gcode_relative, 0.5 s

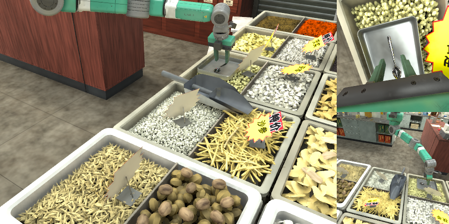R 542 471 20, 3 24 -97, 100 0 3, 40. Base. Camera 1013 -739 596, -44 70 -57, 85 53 0

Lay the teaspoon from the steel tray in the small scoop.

G91 G1 X-1.2 Y7.2 Z-17.8 A0.5 B-0.5 C0.0 S24.5
